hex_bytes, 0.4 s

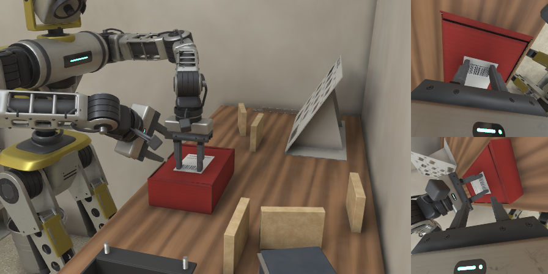R -99 350 903, 45 59 67, -32 81 -49, 50. L -40 429 972, 1 100 0, -96 1 28, 44. Base. Camera 515, 0 34 94, 100 0 0

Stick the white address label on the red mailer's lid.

8008008008008008008C35CC83B51D8027F97FF7A9800800800
